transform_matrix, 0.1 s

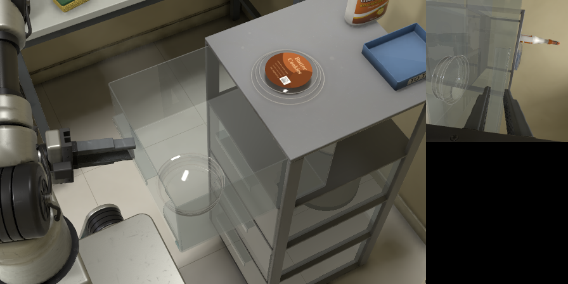R 265 202 185, 96 -22 -16, 16 -3 99, 26. Camera 87 -554 1269, 26 52 -81, 89 -46 -1
matrix: 0.217 0.156 0.964 0.265 0.976 -0.031 -0.215 0.202 -0.004 0.987 -0.159 0.185; gripper: 0.026

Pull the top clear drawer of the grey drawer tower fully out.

matrix: 0.209 0.172 0.963 0.221 0.978 -0.032 -0.206 0.203 -0.005 0.985 -0.175 0.185; gripper: 0.000
